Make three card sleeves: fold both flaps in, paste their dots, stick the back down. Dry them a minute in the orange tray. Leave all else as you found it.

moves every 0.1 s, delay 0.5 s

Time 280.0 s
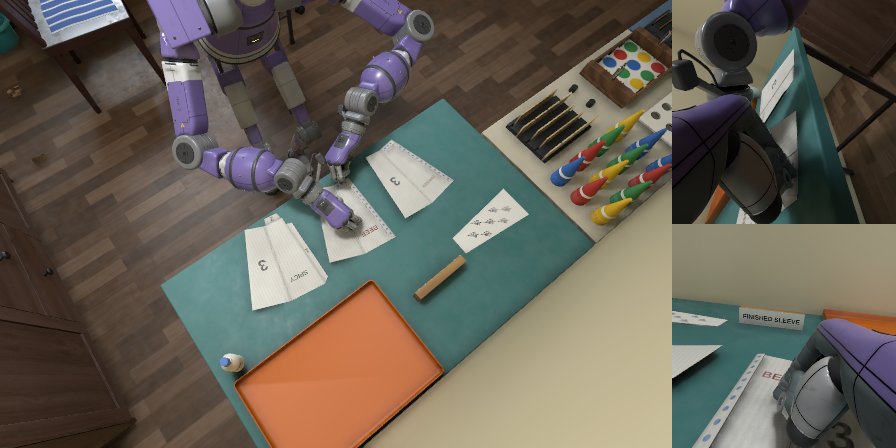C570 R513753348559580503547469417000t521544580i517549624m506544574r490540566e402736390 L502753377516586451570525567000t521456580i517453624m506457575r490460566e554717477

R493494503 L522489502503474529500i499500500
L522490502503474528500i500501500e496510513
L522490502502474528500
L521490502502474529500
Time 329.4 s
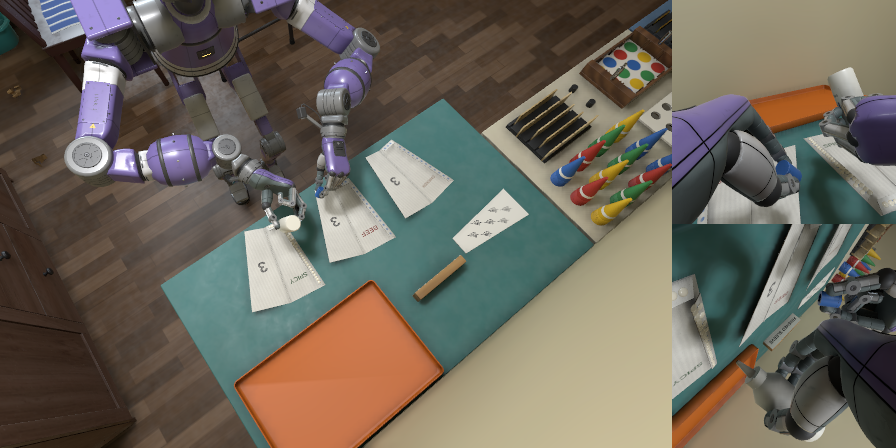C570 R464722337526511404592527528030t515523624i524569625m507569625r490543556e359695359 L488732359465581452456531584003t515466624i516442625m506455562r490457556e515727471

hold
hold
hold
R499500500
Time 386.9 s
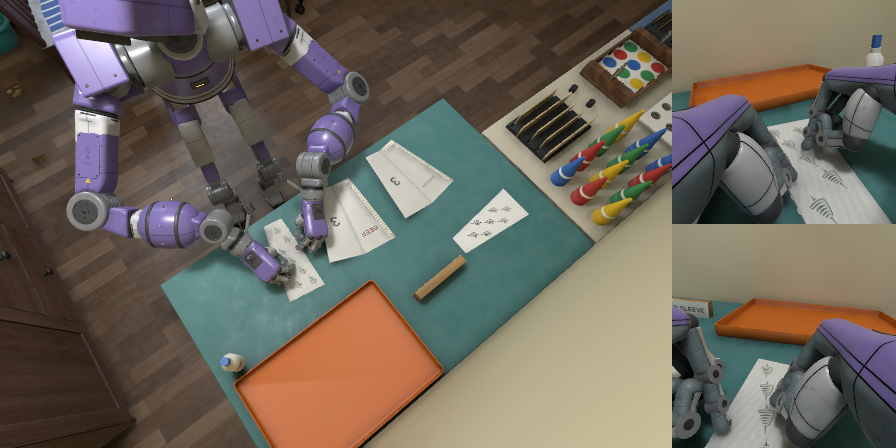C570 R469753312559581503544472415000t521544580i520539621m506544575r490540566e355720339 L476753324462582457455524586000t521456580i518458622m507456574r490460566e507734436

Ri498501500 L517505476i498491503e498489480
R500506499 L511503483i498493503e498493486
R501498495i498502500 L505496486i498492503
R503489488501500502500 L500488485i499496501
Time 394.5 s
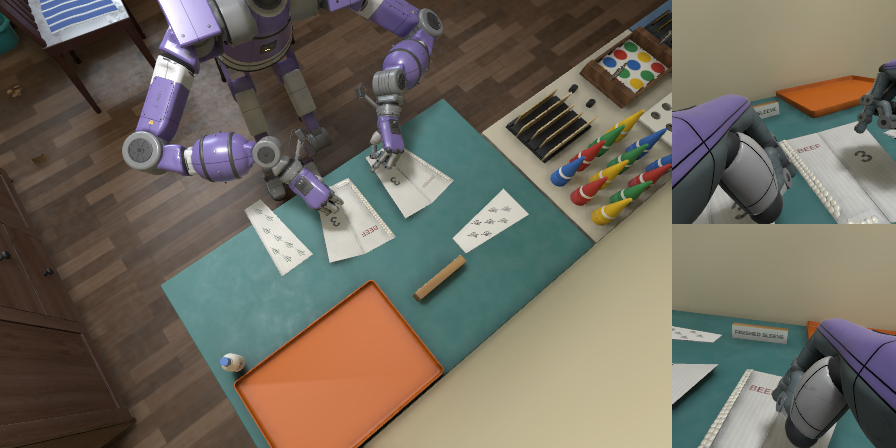C570 R499737353559581501544469416000t521544580i517548625m506544575r490540566e384710373 L524737378465581453457531585000t521456580i518453624m507456574r490460566e562726486

R488521482e498497500 L504520474
R495521491e502502500 L502525486
R500513498e503504500 L501525496500499500500
Re501503500 L500522500
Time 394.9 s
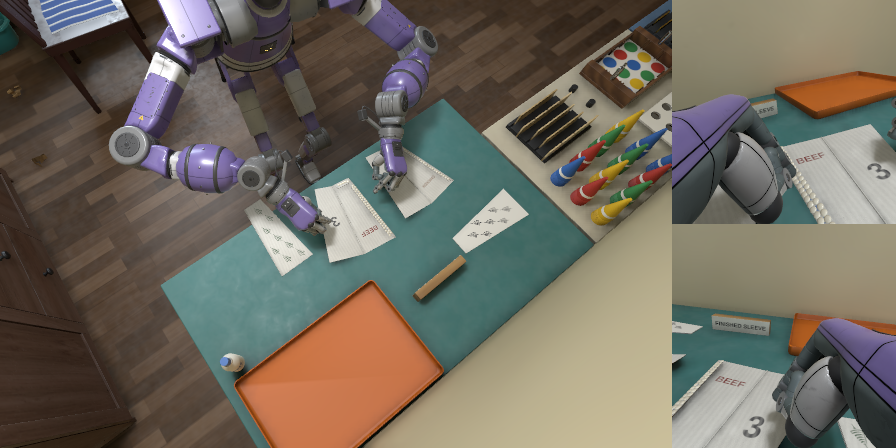C570 R489743338558581504545471416000t521544580i517548625m506544575r490540566e376707375 L526743361465581454455528585000t521456580i518453624m507456574r490460566e557731471

R500500500500500501500 L500514501
L500511502501500500500i499499500
L500511501i499499500
hold
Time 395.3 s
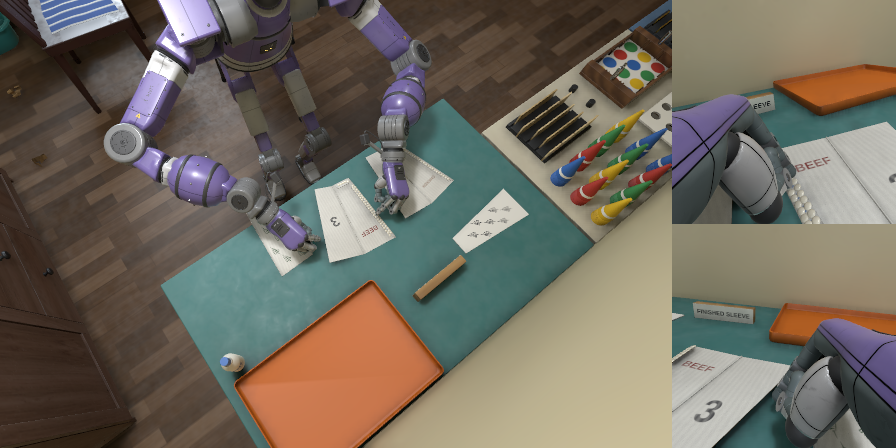C570 R485751332558581505546472416000t521544580i517548625m506544575r490540566e376707376 L527751351465582454454528584000t521456580i518453624m507456574r490460566e553734466

Li499498501
hold
R501501499 Li499497501
R502501499 Li499499500
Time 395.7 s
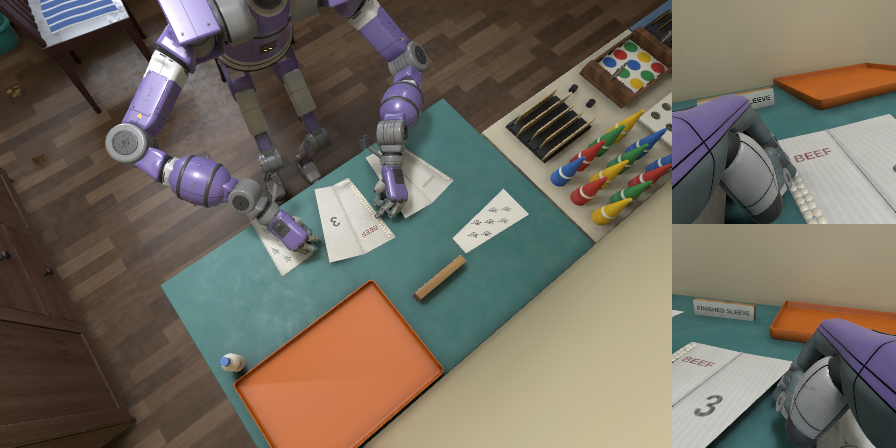C570 R485751332558582505546472416000t521544580i517548625m506544575r490540566e376706375 L527753351465581452454529584000t521456580i518453624m507456574r490460566e552735467

hold
hold
Li499498501
Li499497501
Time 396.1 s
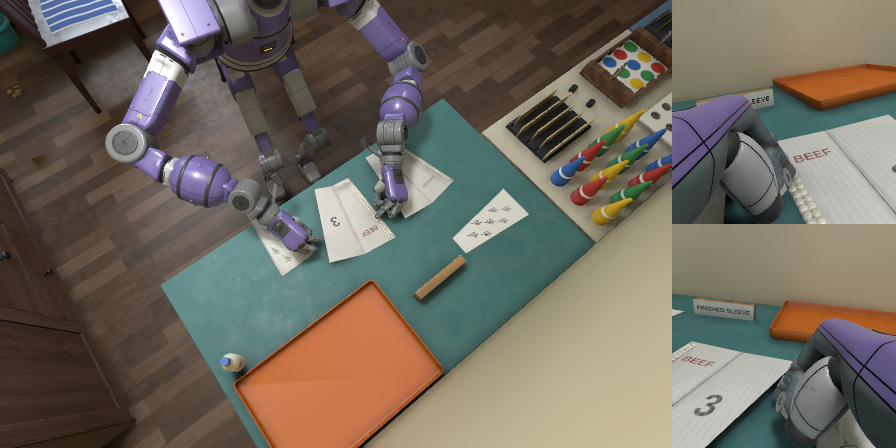C570 R485751332558582505546472416000t521544580i517548625m506544575r490540566e376707375 L527753351465581452454529584000t521456580i517452625m507456574r490460566e552735467

R502503500
R504506501 Li499499500
R507507502
R511504503
R511497503 Li499497501
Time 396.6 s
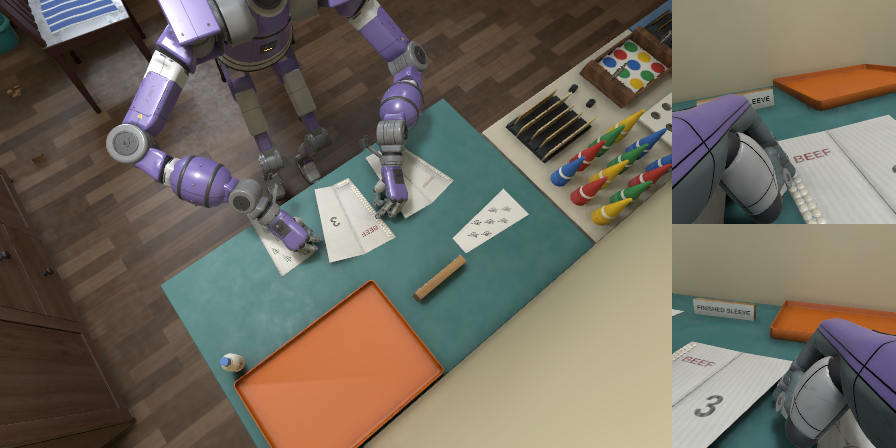C570 R485751332558582505546472416000t521544580i517548625m506544575r490540566e377707375 L527753351465580452454529584000t521456580i517452625m507456574r490460566e552735467

R509489502
R509483503
R512481505 Li499499500
R516483506
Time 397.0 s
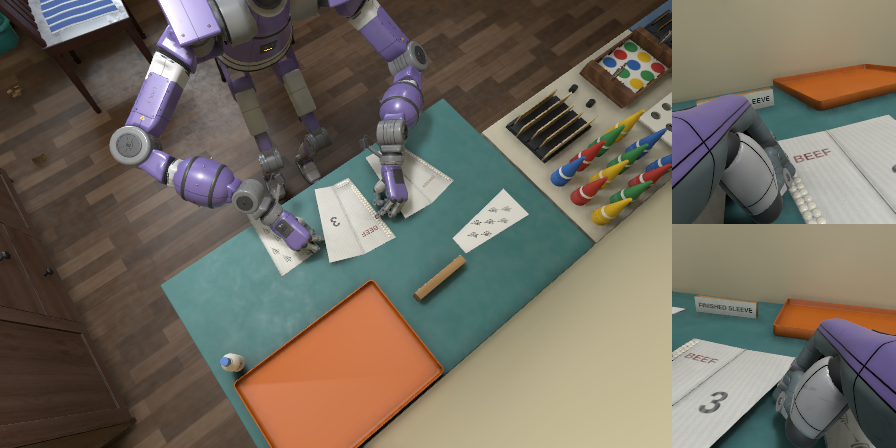C570 R488753333558582505547473416000t521544580i517548625m506544575r490540566e379709375 L527753351465581452454529584000t521456580i517452624m507456574r490460566e552735467

R518486507
R520489507 Li499497501
R524491509
R527496510
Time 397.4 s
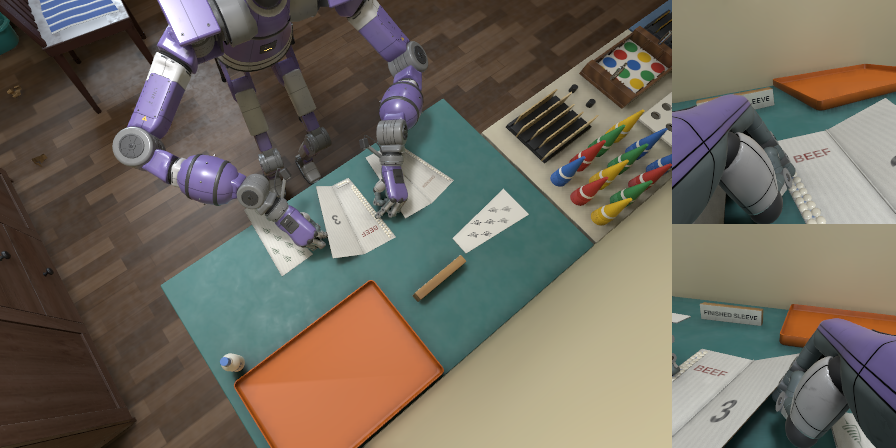C570 R492747335558582505546472416000t521544580i517548624m506544575r490540566e381708374 L527753351465581452454529584000t521456580i517451625m507456574r490460566e552735467

R528501510i500501500 Li499499500
R528506511
R526510511e523509499
R522513509
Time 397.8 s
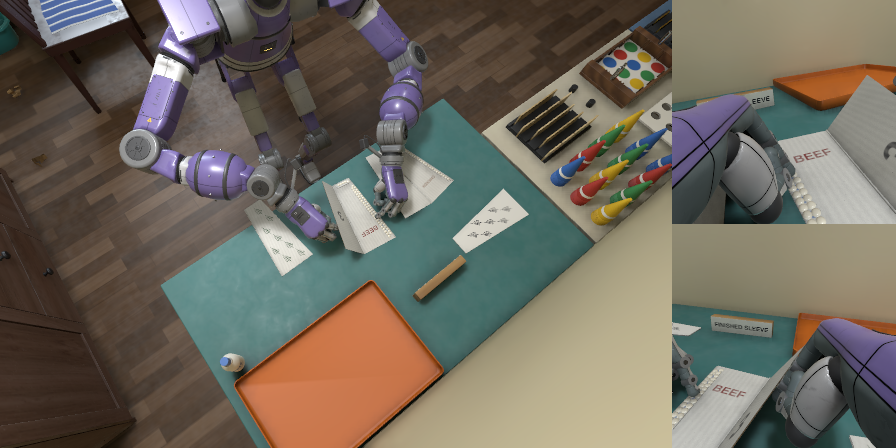C570 R500742339558582505547472416000t521544580i517548624m506544575r490540566e387708371 L527753351465581452454529584000t521456580i517451625m507456574r490460566e552735467

R515515505 Li501504498
R510515503 Li499500500
R506512501 Li501507498
R504508501i499504501 L500508502i500502499
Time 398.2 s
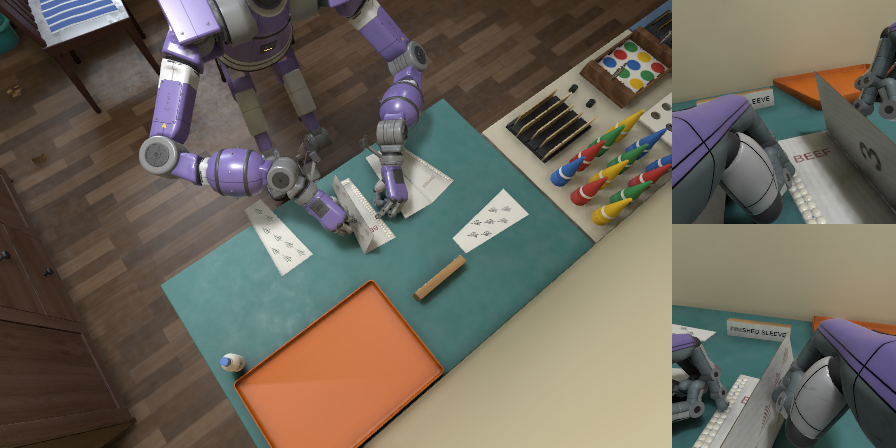C570 R511743343558582505547473416000t521544580i518546624m506544575r490540566e397712370 L527753351465581452454529584000t521456580i517451624m507456574r490460566e552735467

R502505500 L501502502i501506498
R501503500 L505496505i501508497e508492502
R501503500 L511489510i501506498
R501503500i499505502 L506486519i500503499
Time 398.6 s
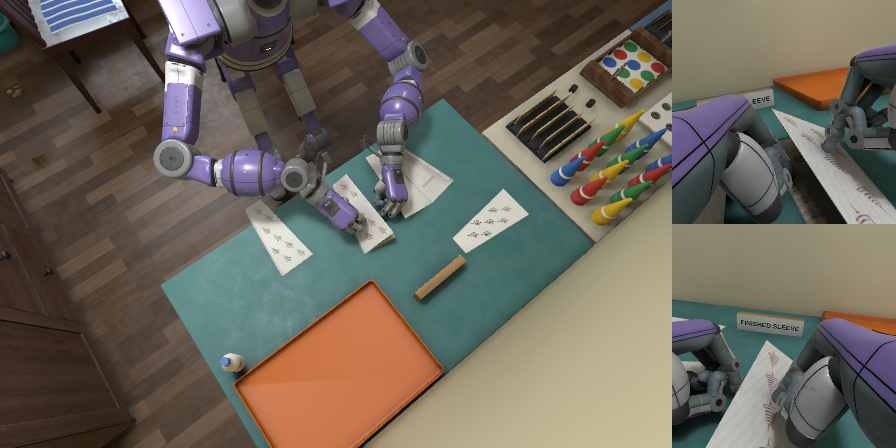C570 R516749345557582505547473416000t521544580i518546624m506544575r490540566e402716371 L527753351465581452454530584000t521456580i517452624m507456574r490460566e552735467

R500505500 L491491528i499496502
R499507500i499506502 L479496534i499495502
R499507500i499504501 L475497535i500497501
R500507500 L474498534i500498501
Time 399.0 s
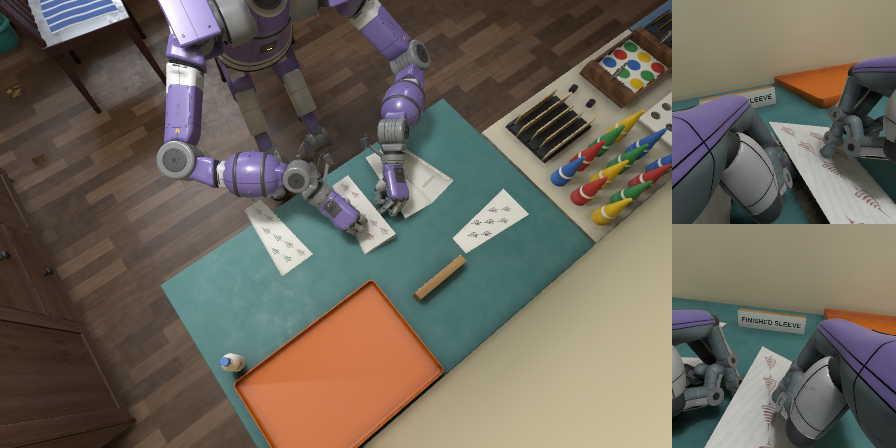C570 R517750345558582505546473416000t521544580i517546624m506544575r490540566e402717371 L529751353465582454453528584000t521456580i518458622m507456574r490460566e555732468

R500509500 L472500530
R500509500i499503501 L471502522e494508510
L471504512
R500509500 L473505504
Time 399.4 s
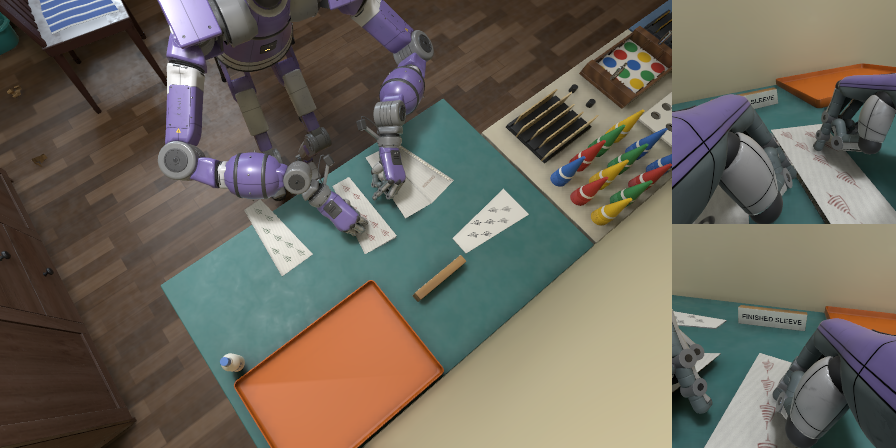C570 R517752345558582505546472416000t521544580i517551625m506544575r490540566e402718372 L523749366465581454453528584000t521456580i517454624m507456574r490460566e556734478

Ri499500500 L473506500
Ri500499500 L478505499
Ri500498499 L490503499
hold
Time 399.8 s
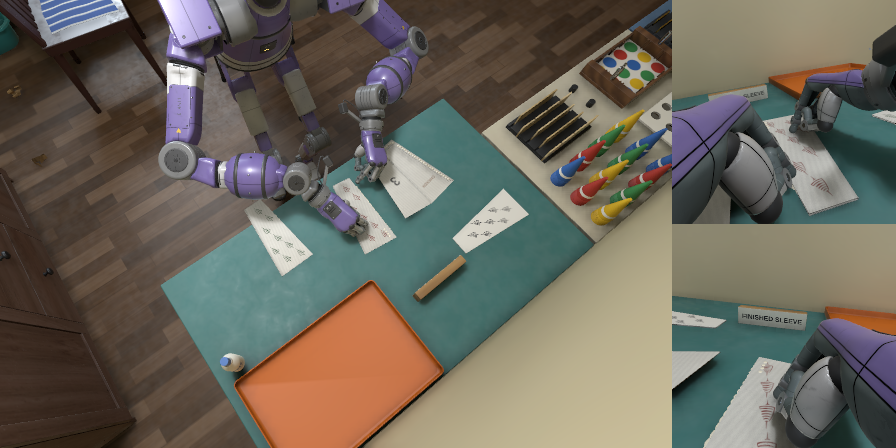C570 R517753345558581505546472416000t521544580i517551625m506544575r490540566e402719373 L511749376465581453453528584000t521456580i518453624m507456574r490460566e553737483

R500509500501500501500
Ri500497499
hold
hold
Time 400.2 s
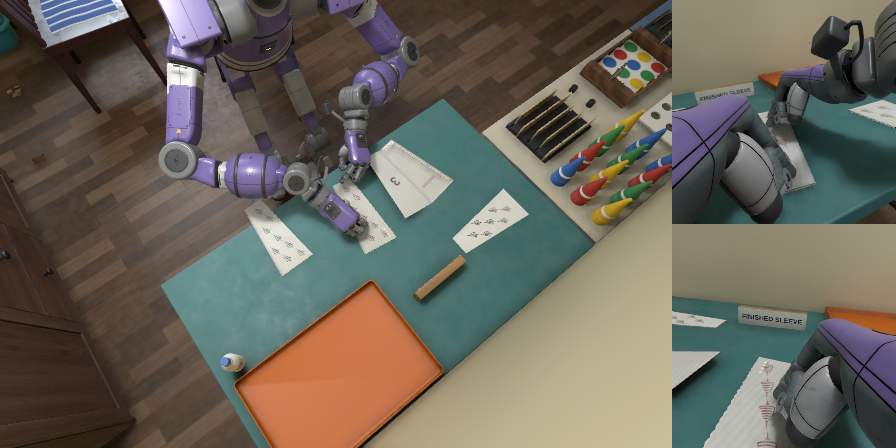C570 R517753345559581505546471416000t521544580i517550625m506544575r490540566e402719373 L502750377465582454453528584000t521456580i518453624m507456574r490460566e548742480

Ri500497499
Ri501496499 L501501500
hold
Ri500497499
Ri500496499
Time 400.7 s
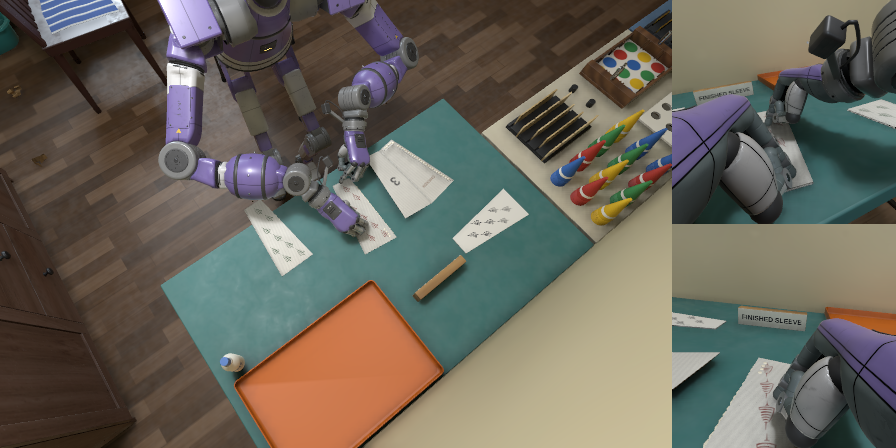C570 R517753345559581505546471416000t521544580i517550625m506544575r490540566e402719373 L503750377465582454453528584000t521456580i518453624m507456574r490460566e548742480

hold
L501501499
L501505497
R499508501i501496498 L501509496
Ri501495498 L500510498
L500508499
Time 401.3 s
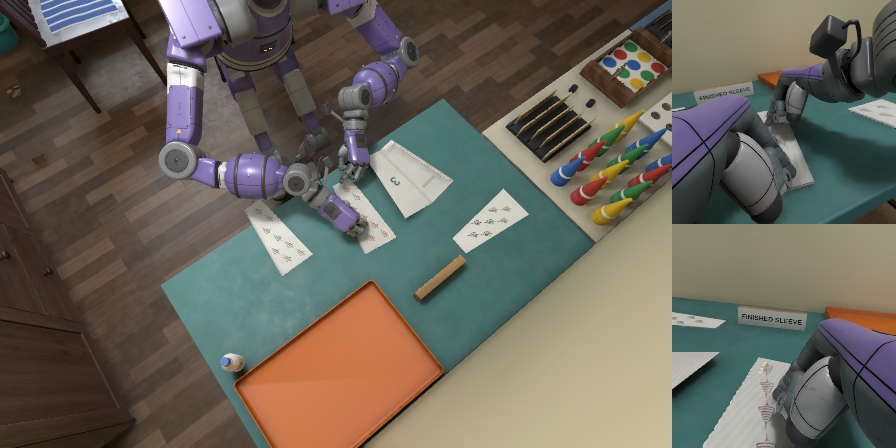C570 R517753345559581505546471416000t521544580i517549625m506544575r490540566e402719373 L503751377465582454453528584000t521456580i518453624m507456574r490460566e548742480

Ri501493498
Ri501492497 Li499498501
Ri500494498 L501506500
Ri500494498 L503506501
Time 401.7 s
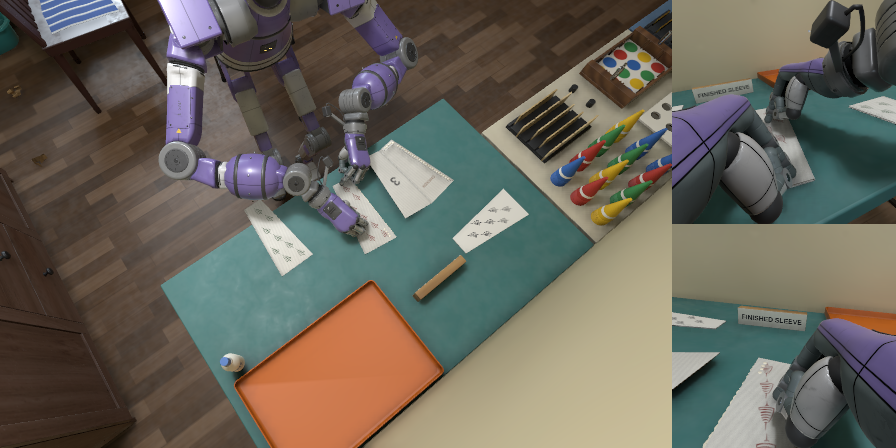C570 R517753345559581505546471416000t521544580i517549625m506544575r490540566e402719373 L503753376465581454454528584000t521456580i518454624m507456574r490460566e547743480

L507506503
L512505505
Ri501493498 L517505501
L520504494
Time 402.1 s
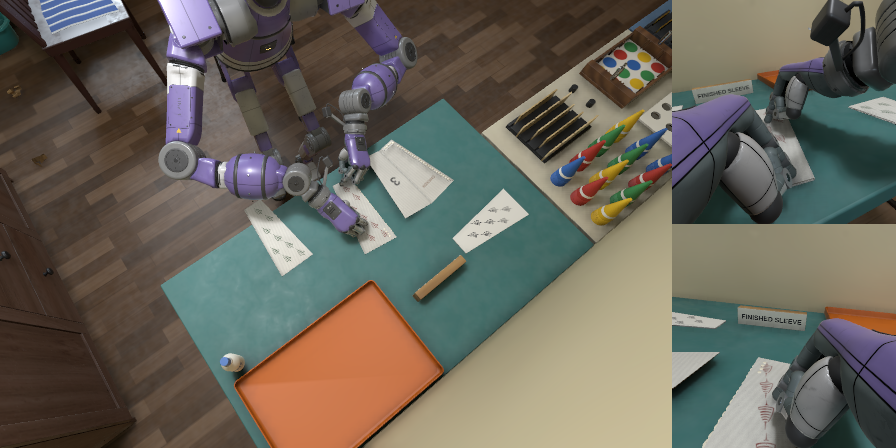C570 R517753345559581505546471416000t521544580i517549625m506544575r490540566e402719373 L503753376465581453454529584000t521456580i518453624m507456574r490460566e547743481

L523504483502500500500e510489492
L524504475i499496501e509489484
L523504471502499501500i498494502e506491480
Ri501493497 L523504470502499501500
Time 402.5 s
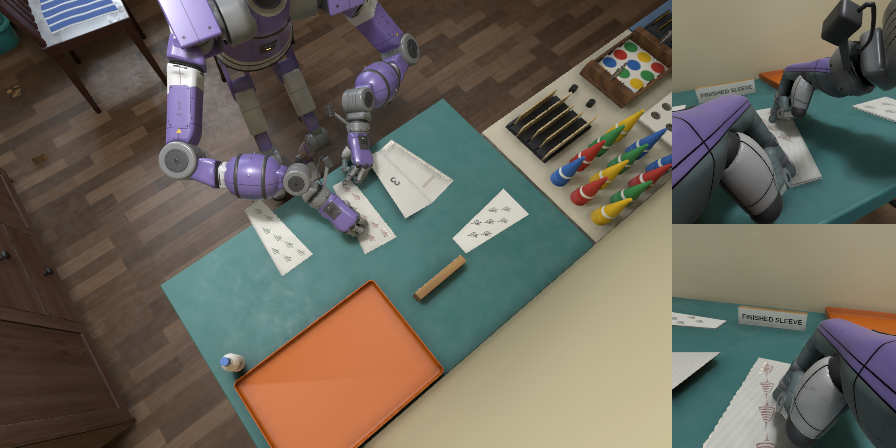C570 R517753345559581505546471416000t521544580i517549625m506544575r490540566e402719373 L506753377465581453454528584000t521456580i518453624m507456574r490460566e549741483

Ri501492497 L522504470i498491503
L522504469502500500500i498492503
L522504469503500500500
L522504470i498492503
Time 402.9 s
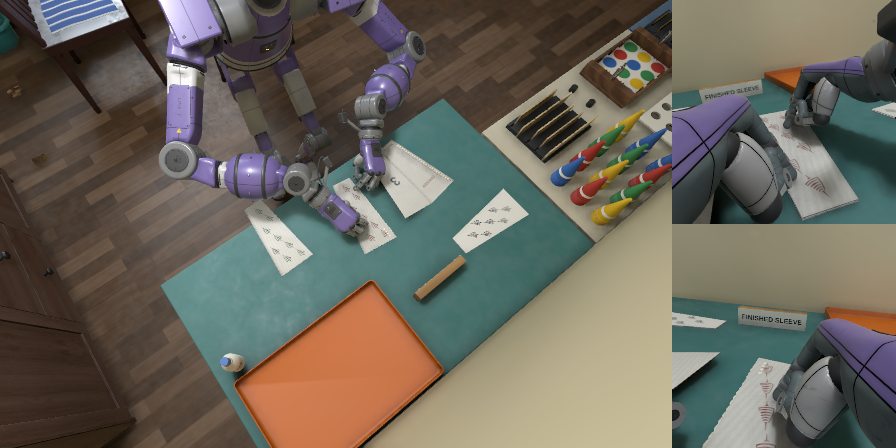C570 R517753345559581505546471416000t521544580i517549625m506544575r490540566e402719373 L515753368464581454453527584000t521456580i518458622m507456574r490460566e553737478

Ri501492497 L522504469502499501500
L522504470i498493502
L522505469502499501500
Ri501492497 L521504471i498493502
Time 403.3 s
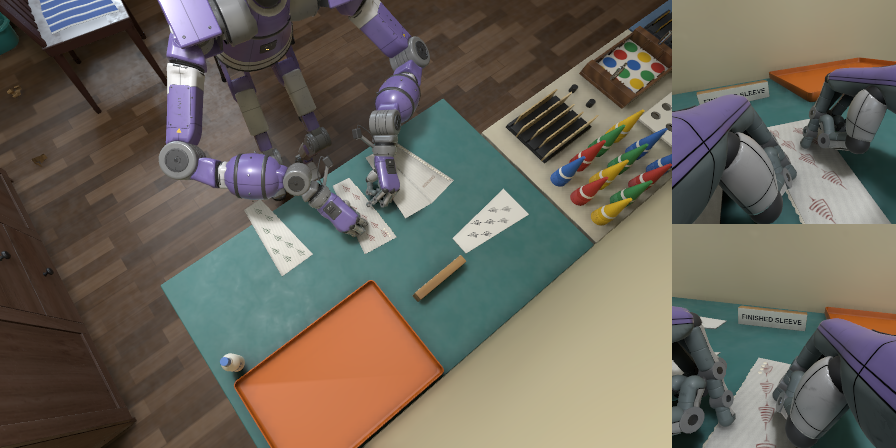C570 R517753345559581505546471416000t521544580i517549625m506544575r490540566e402719373 L524753356463582457453524585000t521456580i518455624m507456574r490460566e554733468

L517504477e498489480
R499506500 L511503484
R501497496 L505495486
R503488488501500502500 L500488485
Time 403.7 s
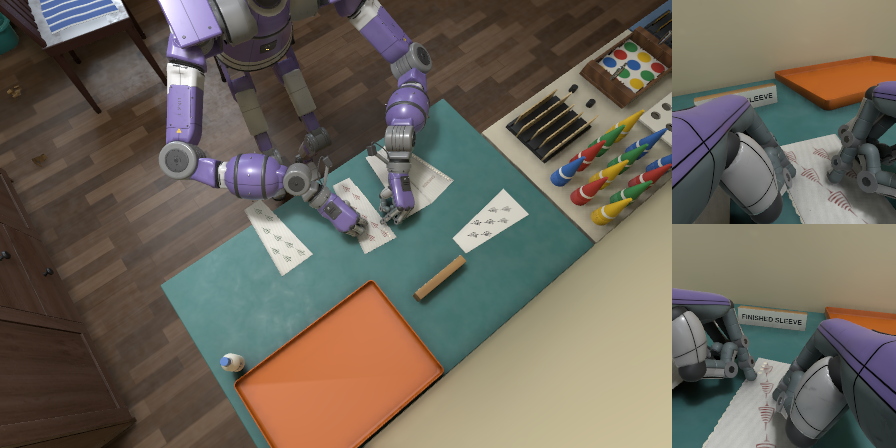C570 R517753345559581505546471416000t521544580i517548625m506544575r490540566e402719373 L533753344462582458452522585000t521456580i517453624m507456574r490460566e553729458

R506487474502500502500e511478489 L498487489i500501500
R508493462504500502500i500501500e517475488 Li501505499
R508498456504500502500i500502501e521476490
R508498458504499502500i499504502 Li501504499
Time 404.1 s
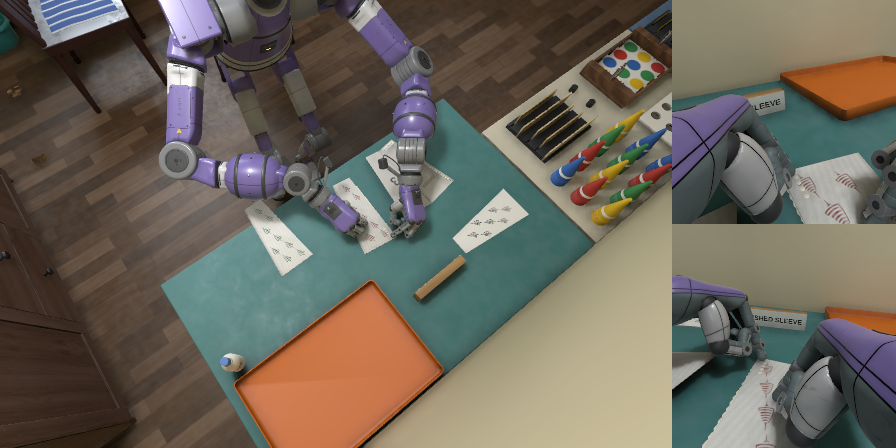C570 R517753345558581505546472416000t521544580i518544623m506544575r490540566e403719372 L537752336462583459452521585000t521456580i516448626m507456574r490460566e552726451

R504498472 Li500501500
hold
hold
hold
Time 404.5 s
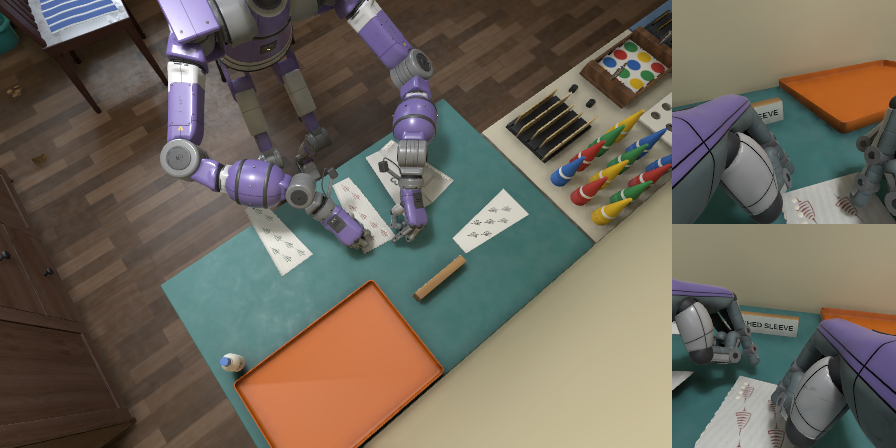C570 R520750331556582509547477415000t521543580i518544623m506544575r490540566e409710368 L537749333463583459452521585000t521456580i517451625m507456574r490460566e552724449

R500501500
hold
hold
hold
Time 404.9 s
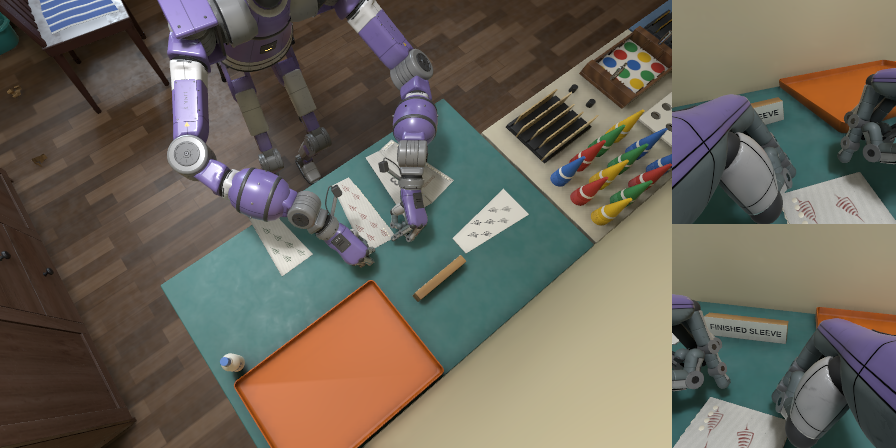C570 R521749324555583511548479415000t521544580i518546624m506544575r490540566e413706367 L537749333463583458452521585000t521456580i517453624m507456574r490460566e552724449

hold
R501505498500501500500 L501504498
R502509496 L502509496500501500500
R502511497 L501512497
R500510500 L500510499
R498506504 L498506504
R496502509 L496502509
R497500517 L495500520
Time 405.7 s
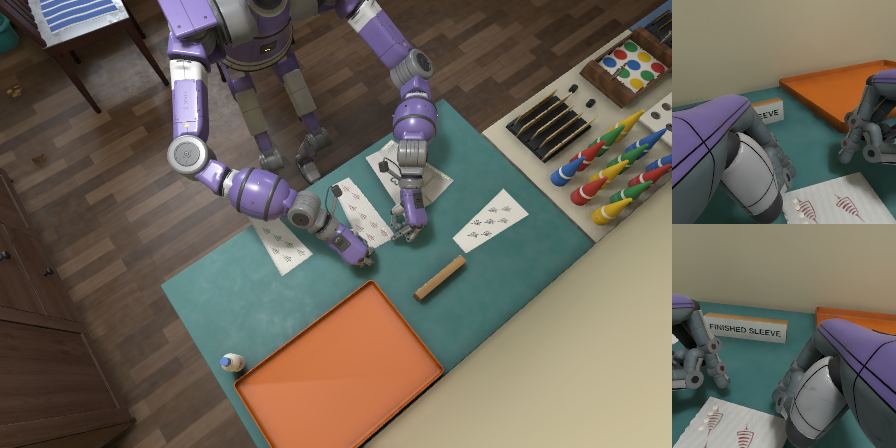C570 R521750323555583511547480414000t521544580i518546624m506544575r490540566e414707367 L537750333462583458452521585000t521456580i517453624m507456574r490460566e551724448

R497500525 L494500530
R494500528 L491500533
R489500527e481507503 L486500530e508505525
R484501525e478505503 L483500527
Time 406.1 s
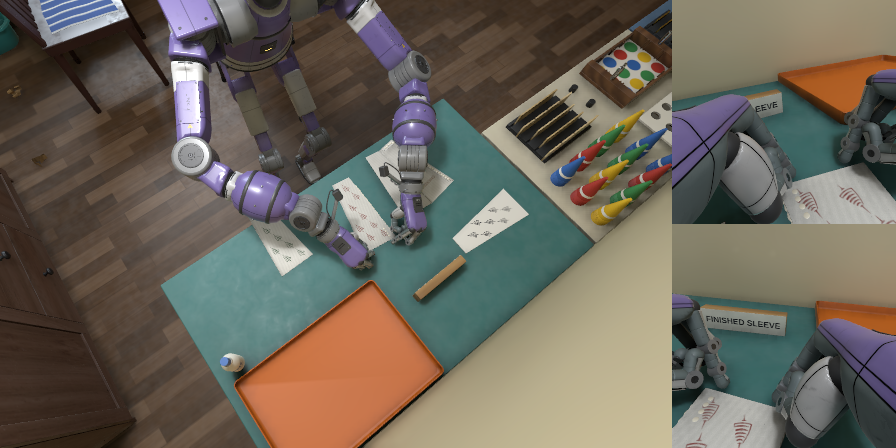C570 R521754324555583510547479414000t521544580i518546624m506544575r490540566e413709368 L537754333462583459453521586000t521456580i517453624m507456574r490460566e551726449

R482500524e477505504 L482500524
R486500520e482504504 L486500519
R490499514 L490499513
R495492507500500500500 L495493507
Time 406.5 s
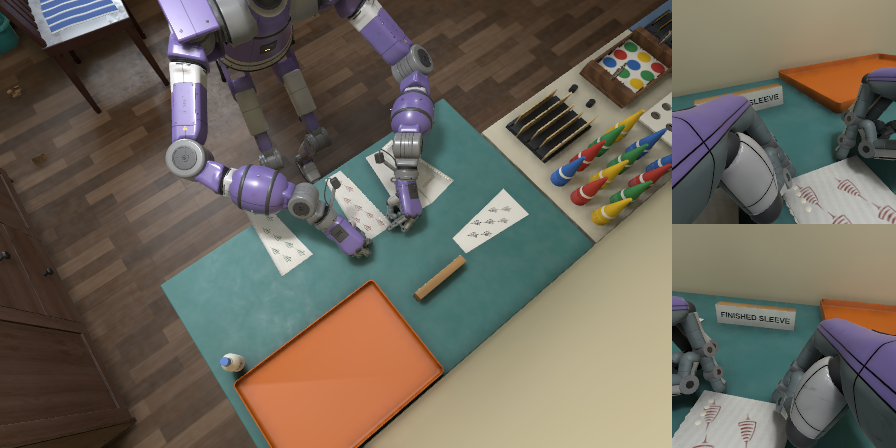C570 R519754334555583510547479414000t521544580i518546624m506544575r490540566e407713369 L534754345462583458453521585000t521456580i517453624m507456574r490460566e554729461

R495482504 L498485505
R488475510497500498500 L498479516499501499500
R478472519495501497500 L496479530497501498500
R472472524494501497500 L494480538496501498500
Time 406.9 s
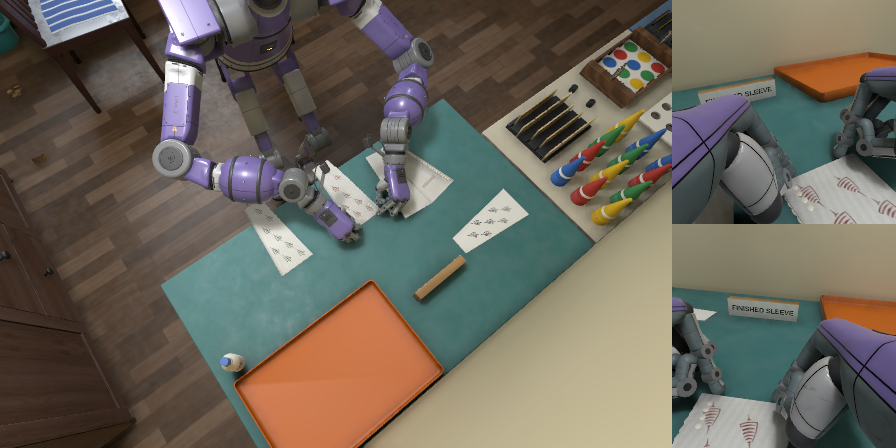C570 R512753343555583510547479414000t521544580i517546624m506544575r490540566e399714371 L527753354462583458453521585000t521456580i517453624m507456574r490460566e555731467

R474473523495501497500e471491505 L493481539496501498500
R483483515497501498500 L493481539496501498500
L494482536496501498500
L496488523e507488521
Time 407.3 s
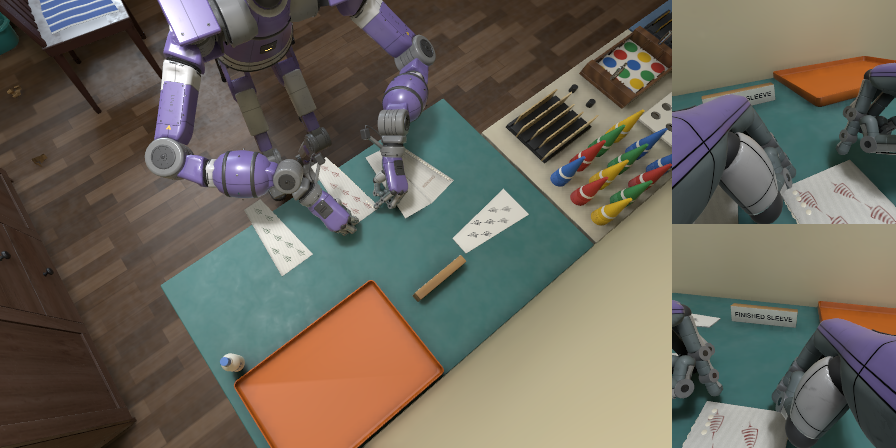C570 R508746347556582507546476415000t521544580i517546624m506544575r490540566e392713372 L526747360463583458453523585000t521456580i517453624m507456574r490460566e558729473

hold
R500501500
hold
hold
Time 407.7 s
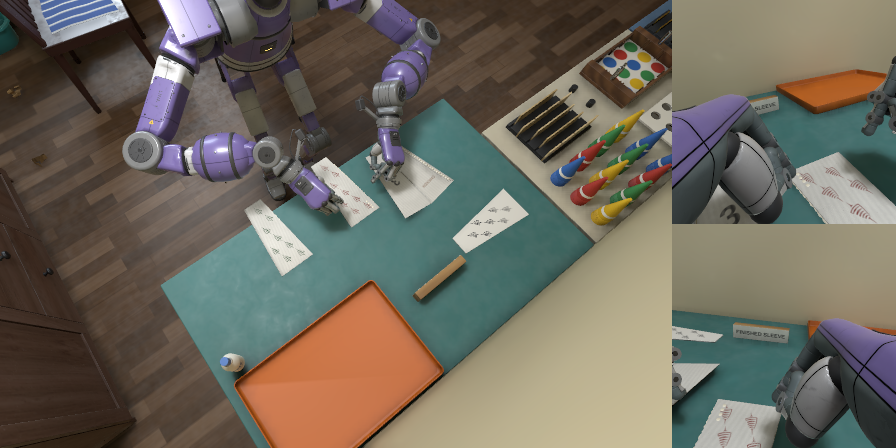C570 R499736354560580501544469416000t521544580i517546624m506544575r490540566e384710373 L523739376465581453455530584000t521456580i517453624m507456574r490460566e562726487

hold
hold
R499500500
hold
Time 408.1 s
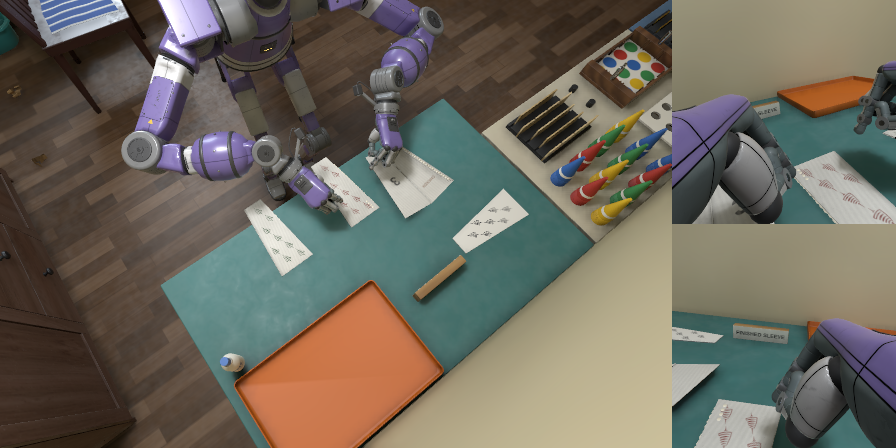C570 R499737354559580501544469416000t521544580i517546624m506544575r490540566e384710373 L523737380465581452456531584000t521456580i517453624m507456574r490460566e563724488

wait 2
L499511484
L498522467
L497528460
L497528464
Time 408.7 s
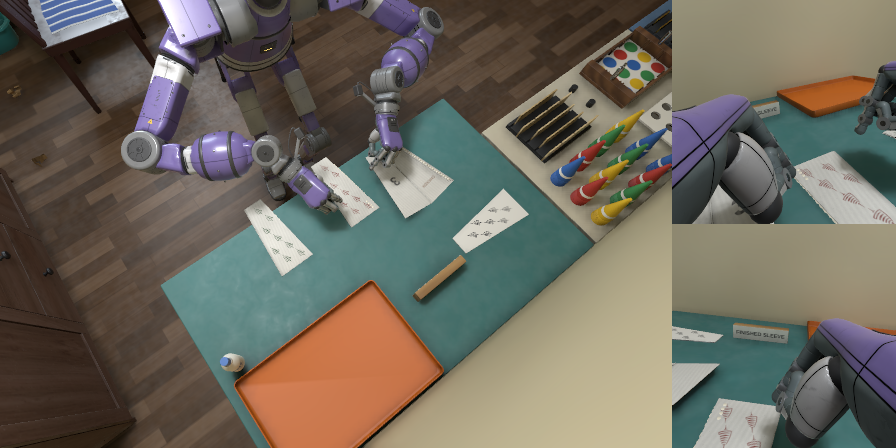C570 R499737354559580501544469416000t521544580i517546624m506544575r490540566e384710373 L523737380465581452456531584000t521456580i517453624m507456574r490460566e563724488

L498526476
L500522489
L501517496
L501511499
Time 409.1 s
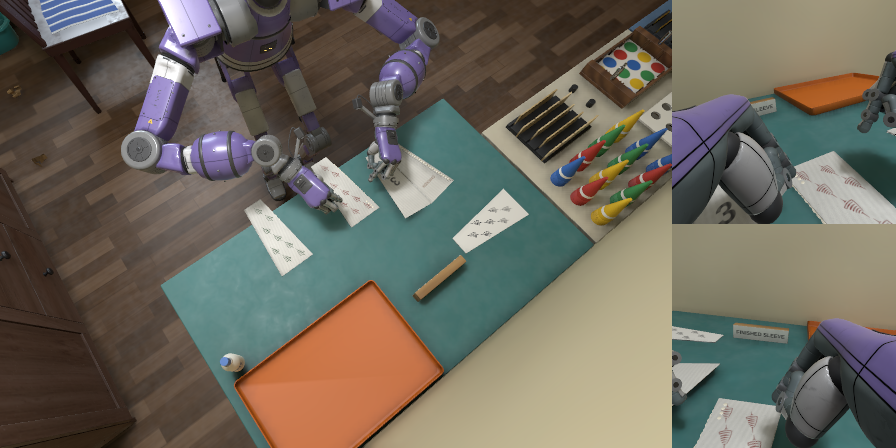C570 R499737354559580501544469415000t521544580i517546624m506544575r490540566e384710373 L522744369465581452456530584000t521456580i517453624m507456574r490460566e559731480

L500508500
L500506500
L501502499i499498501
L502497498i499497501
